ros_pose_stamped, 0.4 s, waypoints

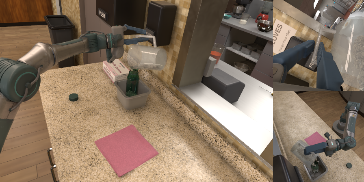R 768 339 380, 95 -28 11, 5 -23 -97, 13. Camera 304 -372 668, 44 69 -57, 87 -48 9
pose: {position: {x: 0.7684, y: 0.3394, z: 0.3799}, orientation: {x: -0.454, y: 0.487, z: -0.640, w: 0.383}}
gripper: {position: 0.0127}

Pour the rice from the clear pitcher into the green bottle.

pose: {position: {x: 0.7275, y: 0.3184, z: 0.3799}, orientation: {x: -0.348, y: 0.441, z: -0.641, w: 0.522}}
gripper: {position: 0.0000}
